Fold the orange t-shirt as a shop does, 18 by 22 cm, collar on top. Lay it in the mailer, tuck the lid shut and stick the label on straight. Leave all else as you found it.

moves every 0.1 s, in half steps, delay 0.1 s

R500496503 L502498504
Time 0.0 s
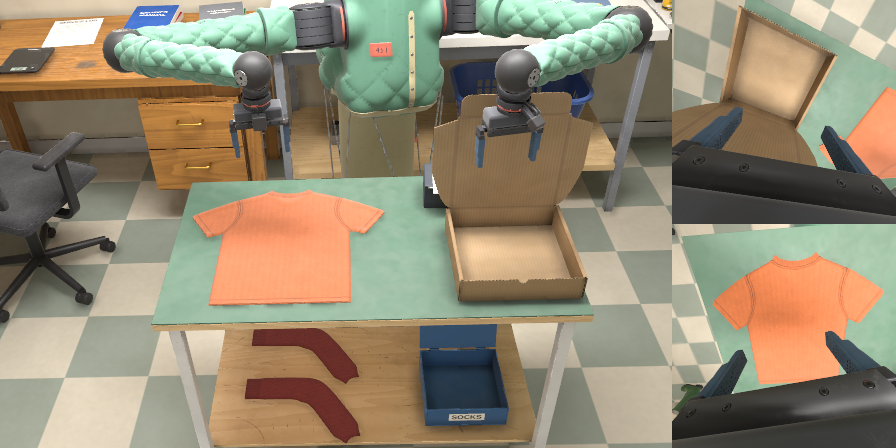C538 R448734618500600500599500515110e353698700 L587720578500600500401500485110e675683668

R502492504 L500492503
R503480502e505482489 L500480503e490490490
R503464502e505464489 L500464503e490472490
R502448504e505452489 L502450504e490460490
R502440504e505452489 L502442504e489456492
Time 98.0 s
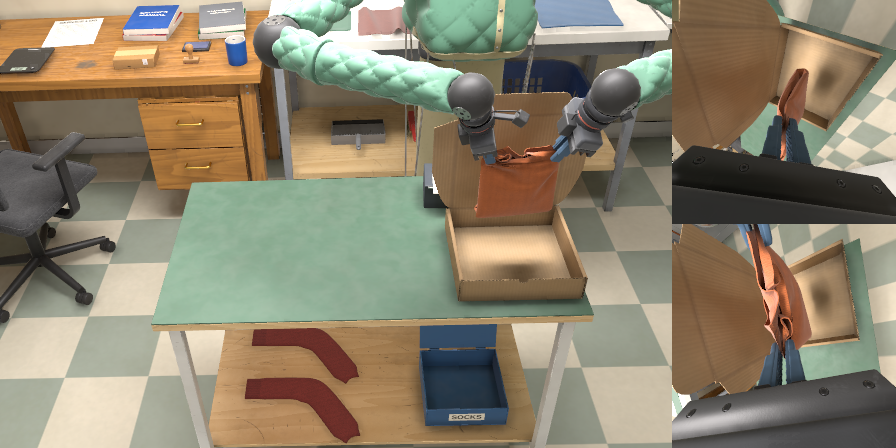C538 R577713571532588536498539408007e463667634 L611713570470588538498539408008e726667630

R509520529507500500500 L509520529507500500500
R510524531510500500500 L510524531510500500500
R508530537513500499500 L511530537512500501500
R509534540513500499500 L510534541513500499500
R507536542513500499500 L506536543513500499500
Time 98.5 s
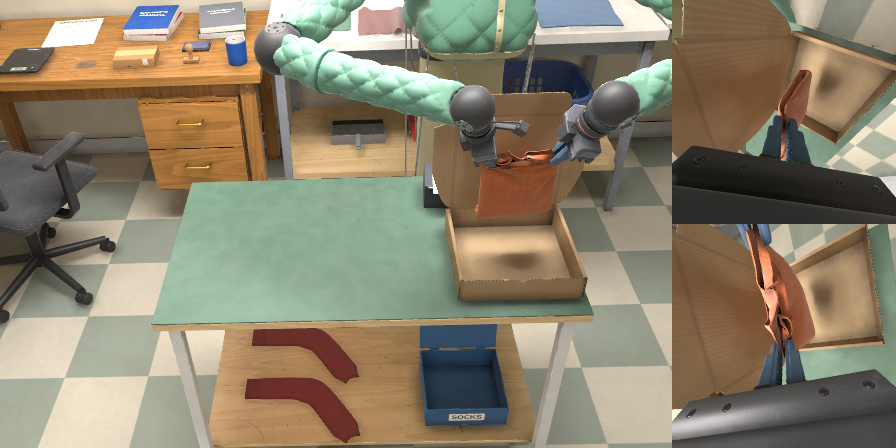C538 R579720579532584544498547412007e463672635 L613720579470584545498547412008e730672633

R503536544513500499500 L503536544513500499500
R501538544510500500500 L502536543510500500500
R501538544510500500500 L501538544510500500500
R502538543510500500500 L501540544510500500500
R501540540510500500500 L500542542510500500500
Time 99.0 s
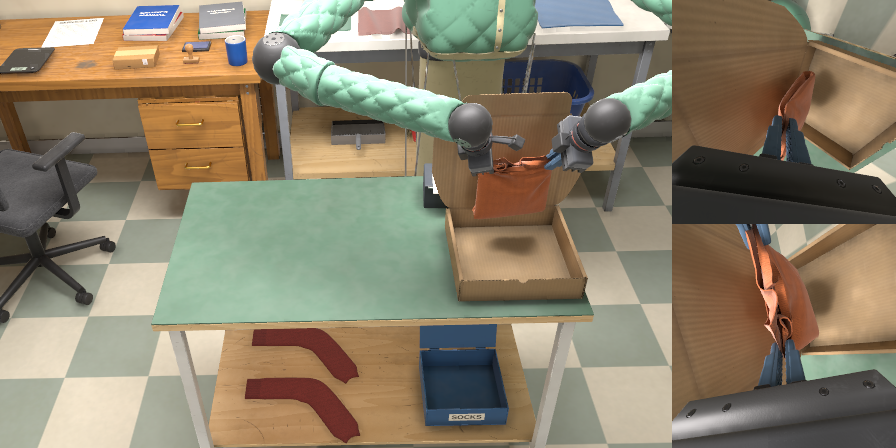C538 R580731590532579552499555417007e461680638 L614731590470579553499555417008e733680636

R500542532508500499500e507526500 L501542533510500500500e492526501
R499546526507500500500 L502544526507500500500
R499542519504500501500 L501542520
R500538514503500500500 L501540516503500500500
R499532512 L500534510
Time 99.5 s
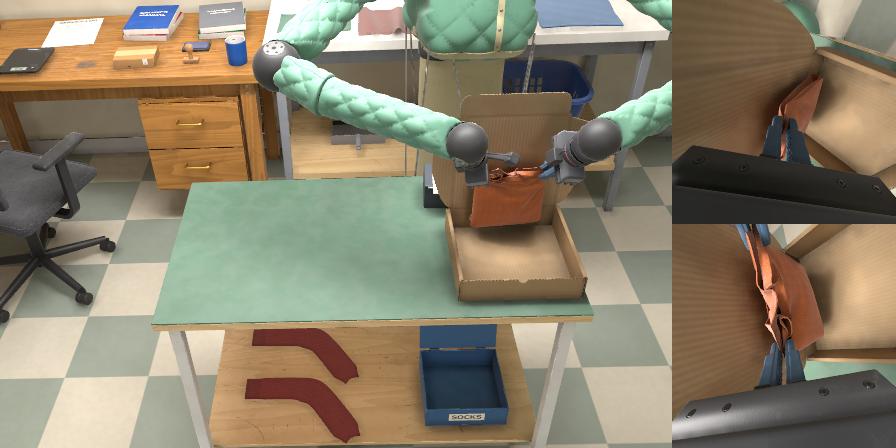C538 R580743596532576556499560420007e461685640 L614743596470576557499560420008e733685638

R500528507 L500528507
R499522504502500501500 L498520506
R499514504 L499514504
R500506503
R500500503
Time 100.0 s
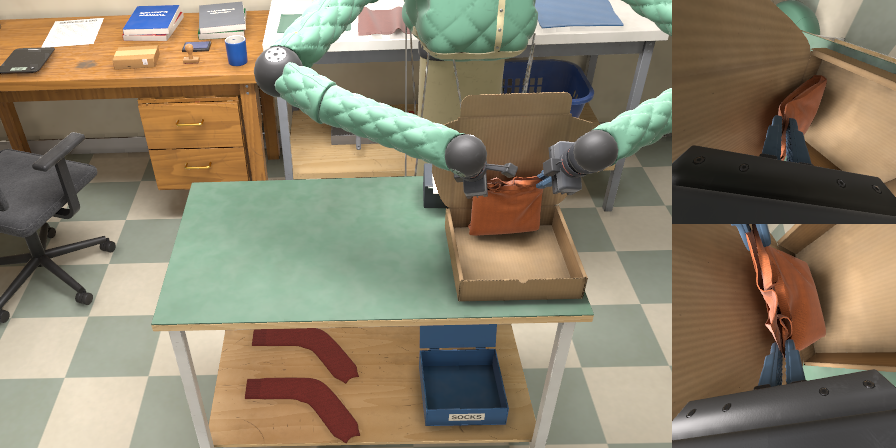C538 R580749597532576557498560420007e461688640 L614749597470576557499560420008e733688638

hold
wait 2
L502498501
R503496502 L503498502
L503498502
hold
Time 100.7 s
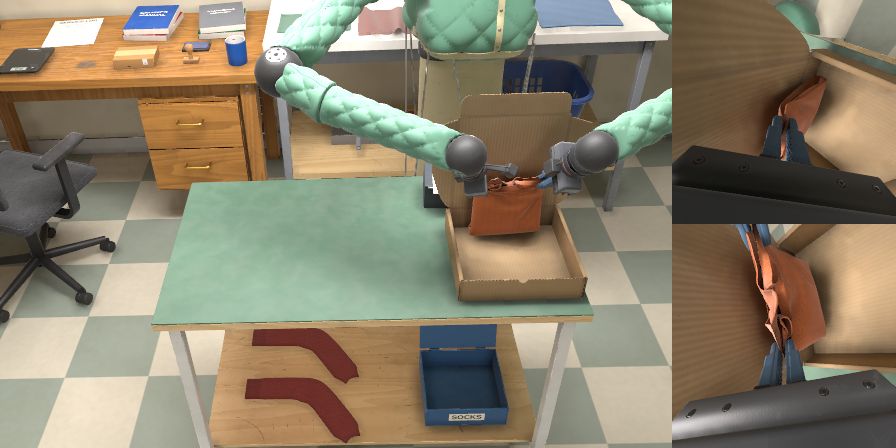C538 R580749597532576557498560420007e461688640 L614749597470576557499560420008e733688638

hold
hold
R498500499 L498500499
R499504494 L499504494
R498510489 L498508489
R498512486498498499500 L499512484500498500500
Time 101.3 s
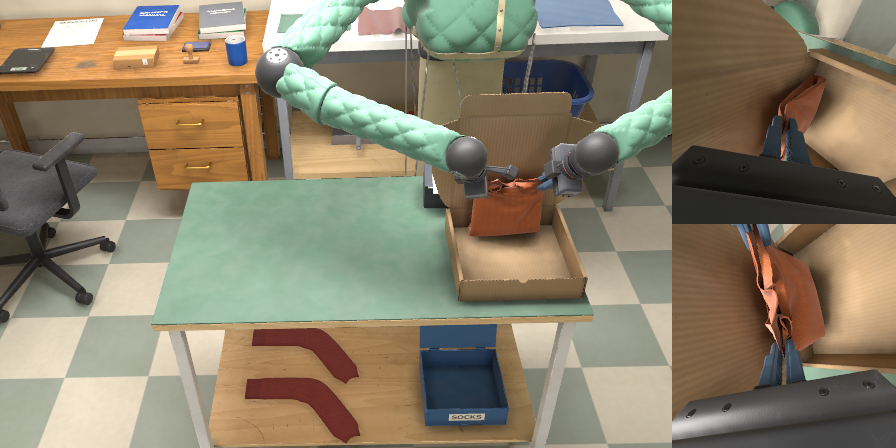C538 R580750595532576557498560420007e462689639 L614750595470576557499560420008e732689638

R498516482 L498516482
R499518477497500500500 L499518477
R499522473494500501500 L497522473496500499500
R497526469493500500500 L499526470491500499500
R497528469490500500500 L500528468490500500500
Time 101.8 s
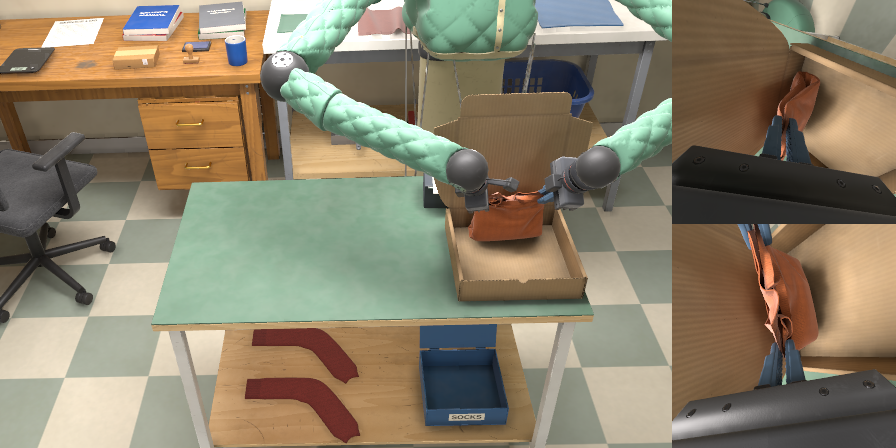C538 R580756588532578554499557418007e466691638 L614756588470578555499558418008e729691636

R499528467490500500500 L499528467490500500500
R501528467490500500500 L499530467490500500500e470508484
R500530468490500500500 L500530466490500500500
R499530470488500499500 L501528467488500499500
R497530469486500500500 L499528470486500500500
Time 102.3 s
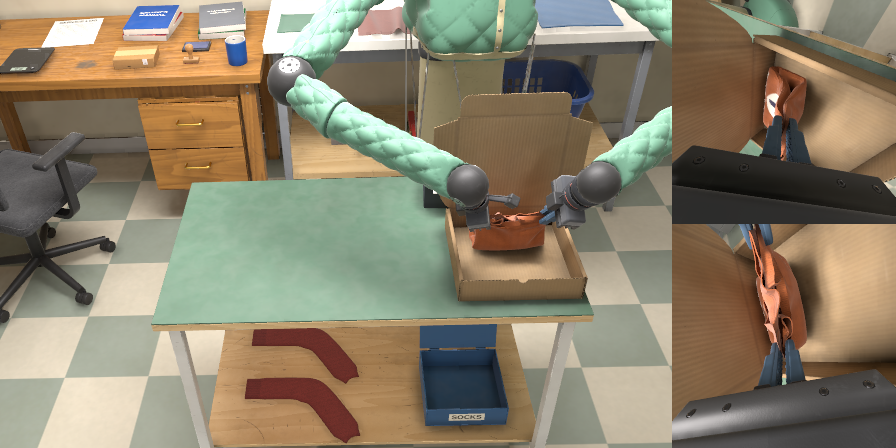C538 R580765579532582547499550413007e469693636 L614765578470582548499550413008e725692634

R499528470484500501500e526508487 L498528472483500500500
R499528470484500501500e525508488 L501530471483500500500
R500530468483500500500e523512492 L501532471483498500500
R501534471483500500500 L499534470483498500500
R499532473483500500500 L499534473483500500500
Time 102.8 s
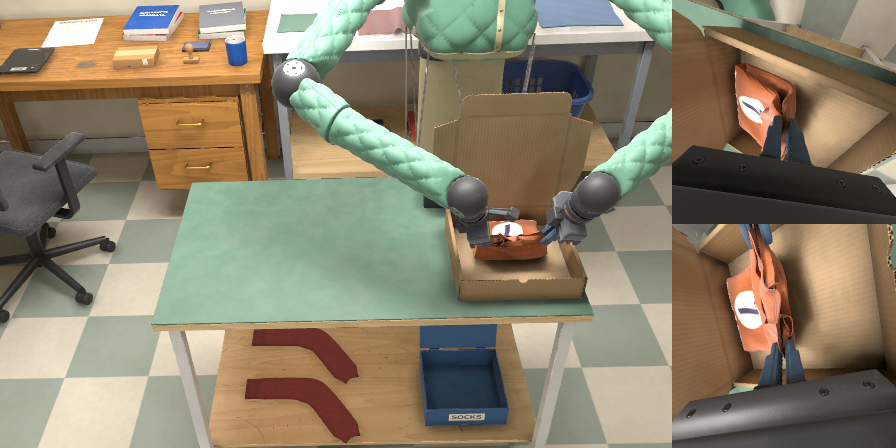C538 R580773571532588535499537407007e472695635 L614773570469588535499537407008e723694634

R498532474483500500500 L501532474483500500500
R499530477483502500500 L500530478486500500500
R498528482486500500500 L498528482486500500500
R498522486488500499500 L498524486488500499500
R500518490490500500500 L501518488490500500500
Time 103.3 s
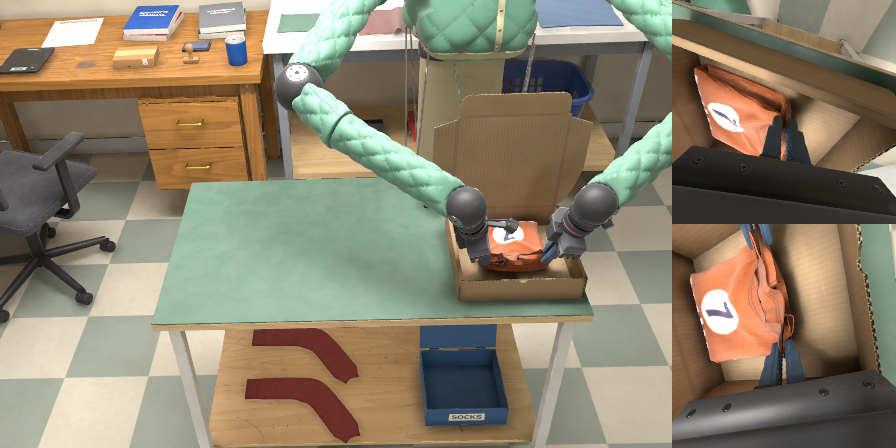C538 R580782565532592523500525403006e472697636 L614782564470592524499525403008e721697634

R500514493 L500512493493500500500
R502508494494500501500 L499508494494500501500
R500502497
hold
L500496503498500499500
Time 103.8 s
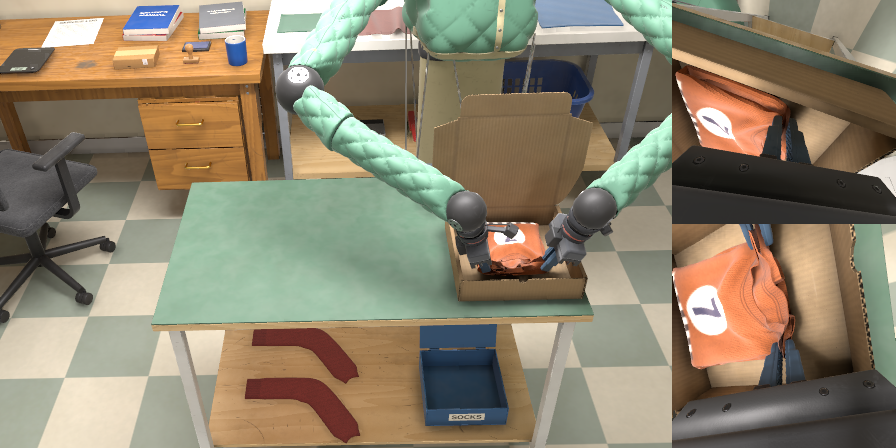C538 R580784563531593520499521402006e473698636 L614784563469593521499522402008e721698634

hold
hold
hold
R500498500499500502517 L500498500500500500516
R500500497497500500500 L500500497497500500500
R501502496496500502500 L499502494496500499500
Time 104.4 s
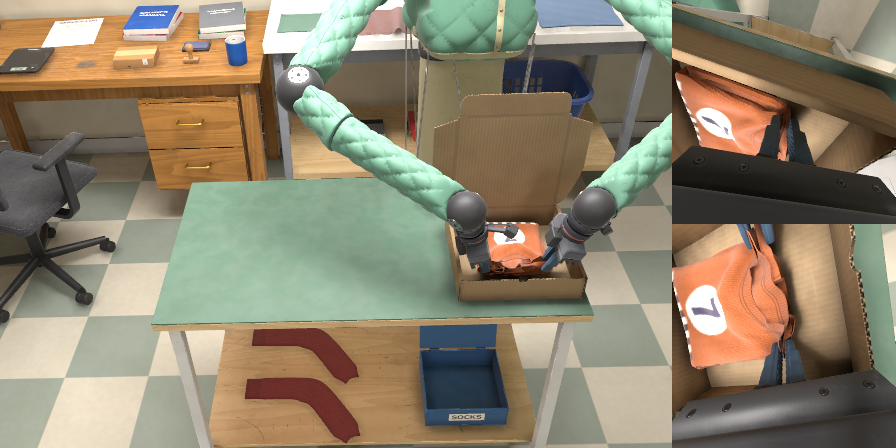C538 R580785563531593519499520402019e473698636 L614785562469593520499521402024e721698634

R499502494496500502500 L497502493494500498500
R501500491493500503500 L497500490494500498500
R500500490492500501500 L498498489494500498500
R501498488492500501500 L499496487491500499500
R499496487492500501500 L501496488491500499500
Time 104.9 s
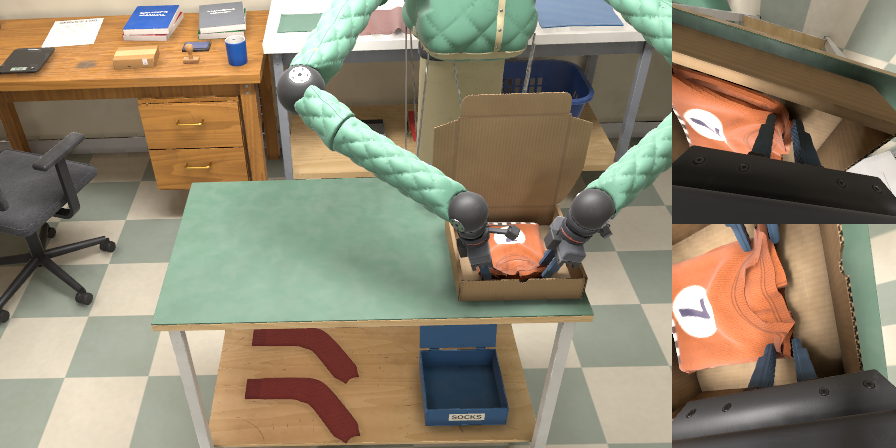C538 R580786560529595514499515401023e474698635 L613785559471594515499515401024e720698633

R500496486493500500500 L502496487493500500500
R498496486493500500500 L500496486492500501500
R499496484493500500500 L499496484492500501500
R499496484493500500500 L499496484493500500500
R500496486493500500500 L499496484493500500500
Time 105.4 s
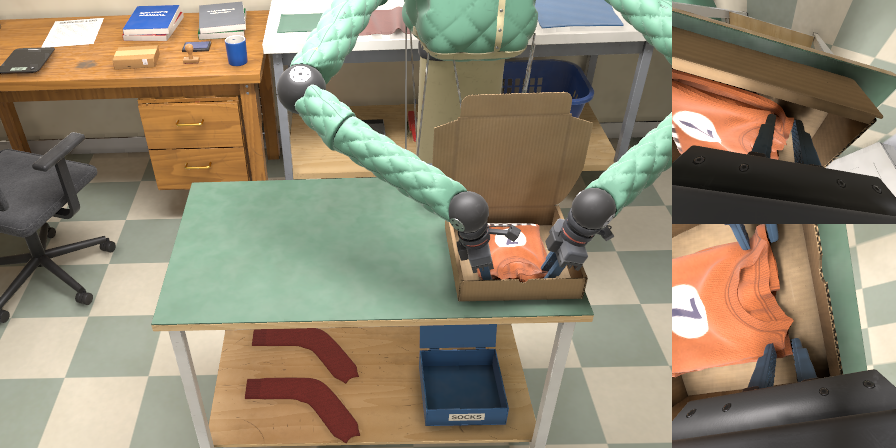C538 R580785555529595508499509400023e474697635 L614785555470595508499509400024e720697633

R499496487494502501500 L499496487
R500496490 L500496490496500499500
R499496494497500500500 L500496493
L501496498
hold
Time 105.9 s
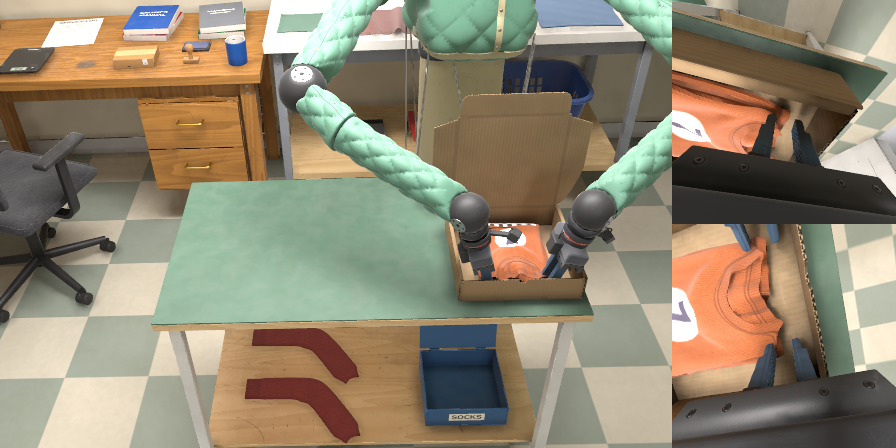C538 R579785552529596505498505400023e475697634 L614785552471595506499506400024e719697633

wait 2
R500486500 L499484502
R500470500498500499500 L499470502499500502500
R500452500500500497500 L500452500
R500442503 L500444503500500503500
R500436503502500497500 L500436503502500504500
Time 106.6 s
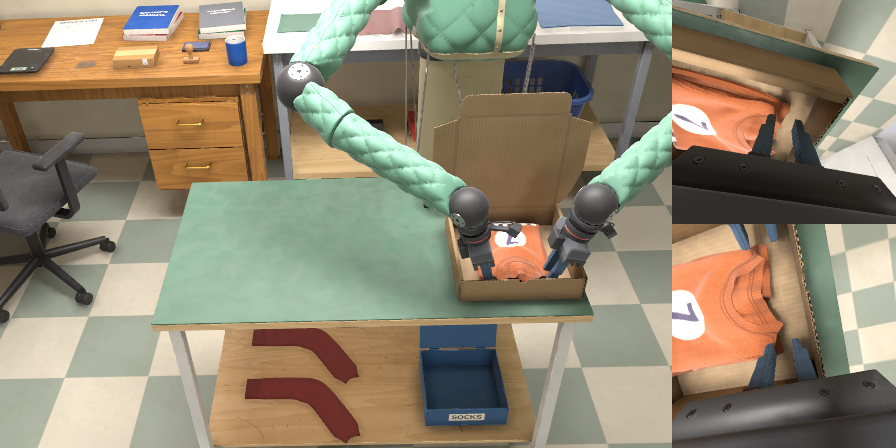C538 R579779552530595505498505400023e473693634 L614778552470595505499505400024e722694633

R499438504503500495500e503480492 L504438505505500503500
R499438509506500495500 L508436510505500503500
R499440512505500496500 L509442511505500503500
R499450512505500496500 L509450511505500503500
R500464510 L508464510
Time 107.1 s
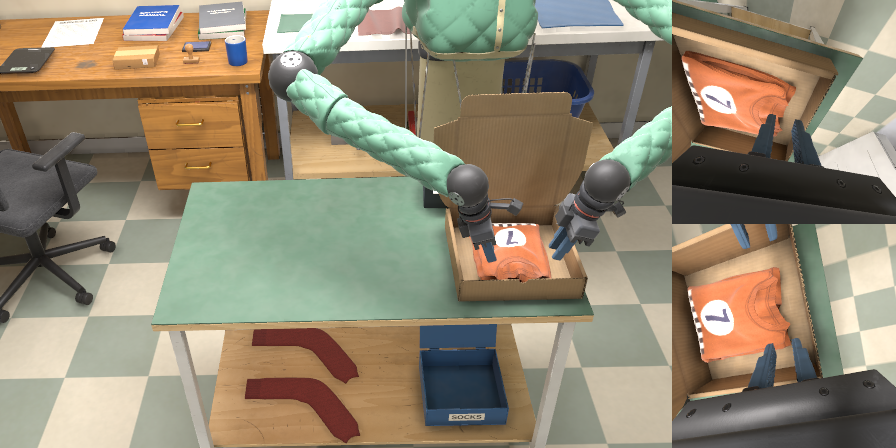C538 R579763554534594508499509400023e469687635 L615763553467594509499509400024e726688634

R498480506 L505480506502500501500
R499490502
hold
hold
R499488504500500500506 L505490503500500500506
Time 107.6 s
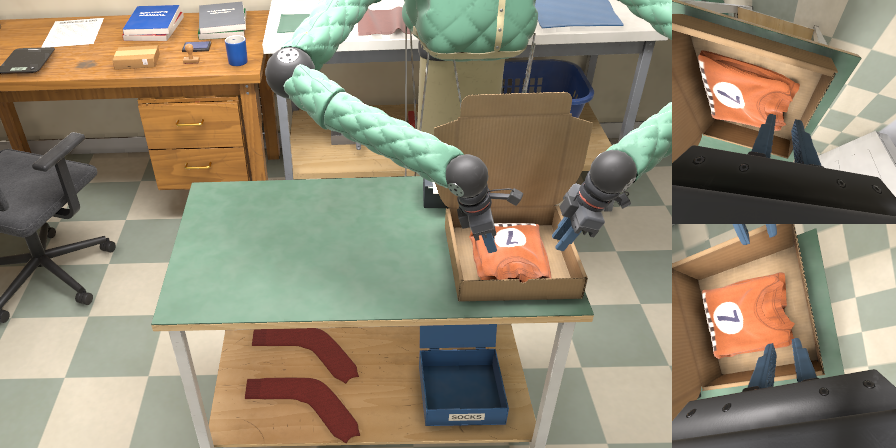C538 R579760554534594509499510401023e468686635 L616760554466593510499510400024e727687634

R498476506498500499500 L511484508499500502500
R497462508 L518478510498500503500
R495454511497500498500 L522474513498500503500
R495442514498500496500 L530466516497500505500e522488510
R496432517496500495500 L534462521495500507500e530488516
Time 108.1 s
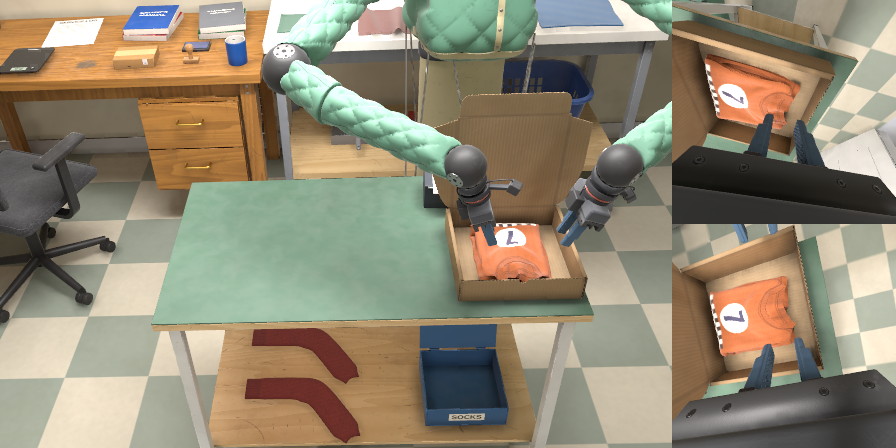C538 R578752556536593507499508400029e464683636 L620755556464593508499508400030e734685638

R497420522495500497500 L539456525495500507500
R496412527495500497500 L541450529495500507500
R497410529495500494500 L544448531494500508500
R498410530495500494500e483470507 L542450534496500509500
R499414533495500494500e487470505 L538452536496500509500
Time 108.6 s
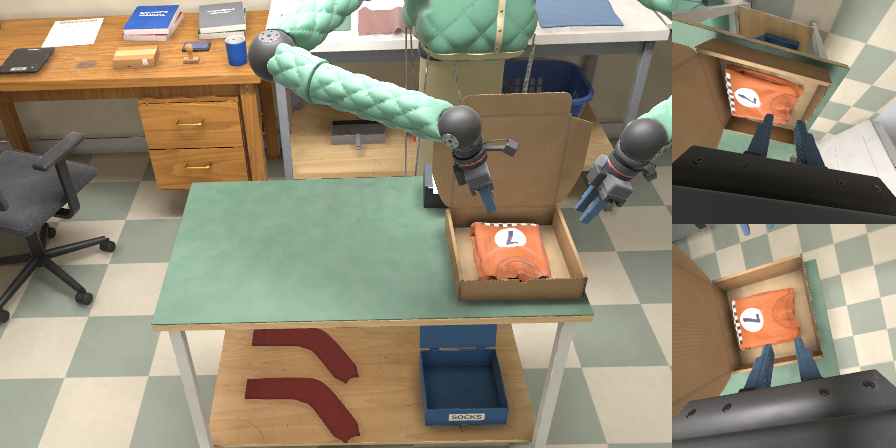C538 R578731562540592503499503400029e456674640 L631744563458591504498503400030e748680648

R499414533495500494500 L537452538496500509500
R499418536497500493500 L536452540496500509500
R500412539499500492500 L537450541498500510500
R503408544500500490500 L537450545500500510500
R504408549500500490500 L536450550502500511500
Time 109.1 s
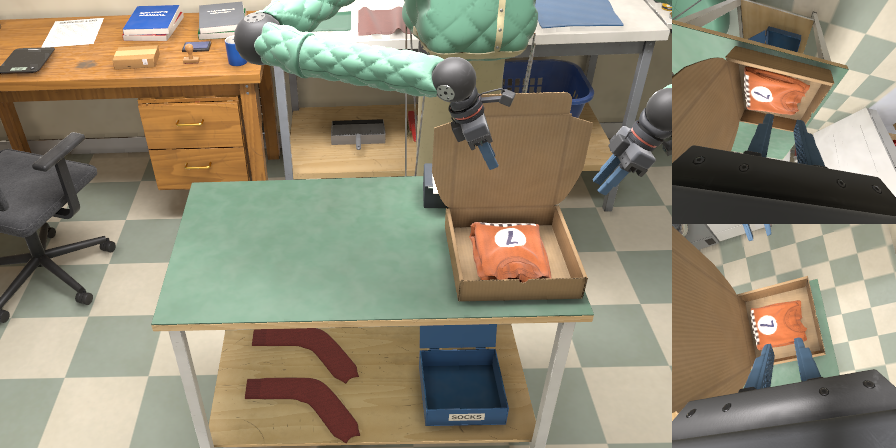C538 R578708571545589499499500400029e449666645 L641732573450587501499500400030e762677662

R507412553500500490500e485480511 L532450552501500513500
R507418556501500488500e484482513 L533452555501500513500
R508438562501500488500e486486512 L526456557502500511500
R509452567500500490500 L519460557502500511500
R511464578501500491500 L509464560500500510500
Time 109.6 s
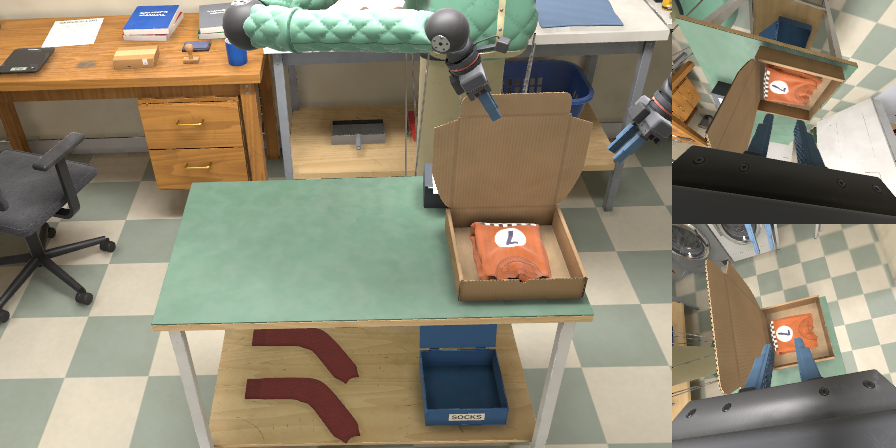C538 R580689585553585499498500400029e442661651 L650720587441581501499500400030e773674677

R513476587502498494500 L502468560500502510500
R516488582501498496500 L496474561501502508500
R519496564501500496500 L495478553500500507500
R524510546 L494484547501500506500e512494521
R524520532 L493488541501500506500e506492512
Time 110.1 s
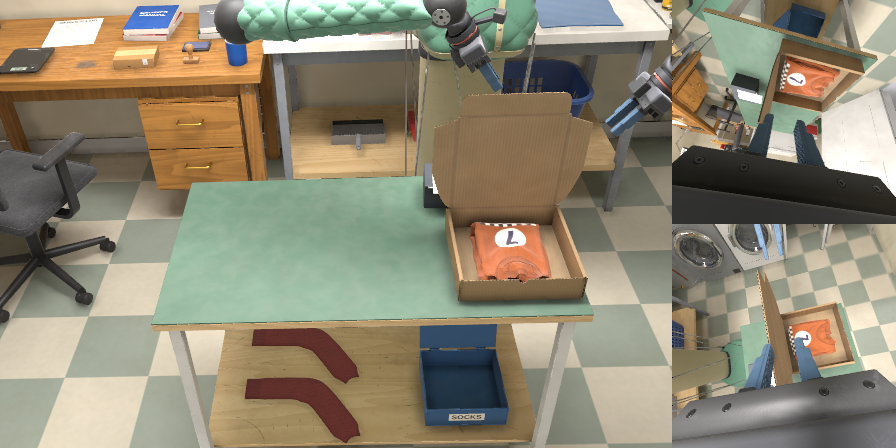C538 R585685604557582499498500400029e439661654 L650713601435576501499500400030e779672688

R521522519 L493490531e506498509
R515518513 L494492523500500503500
R509508509 L495492514
hold
hold
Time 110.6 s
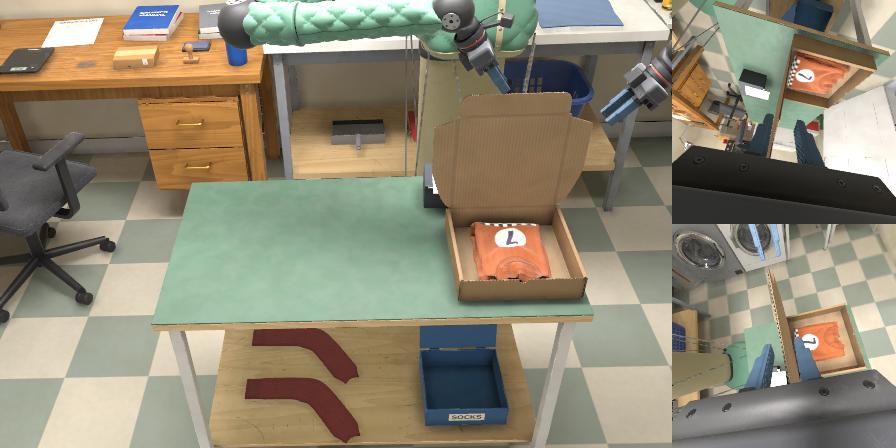C538 R589690608557582500498501400029e441663652 L649712607433574501499500400030e780671691

hold
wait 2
R496498502
L496498502
hold
hold
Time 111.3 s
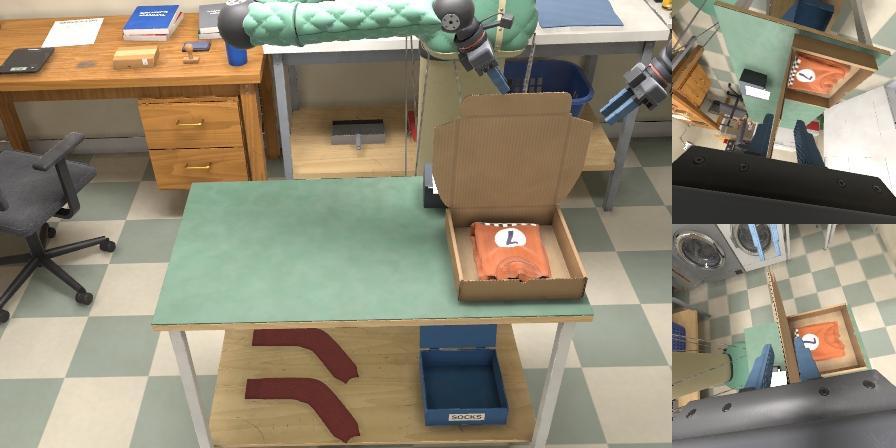C538 R589690608557582500498501400029e441663652 L649712607433574501499500400030e780671691

hold
R503506502
R510516502
R516526501
R520530502498500499500e519516484
R524534504e523516482
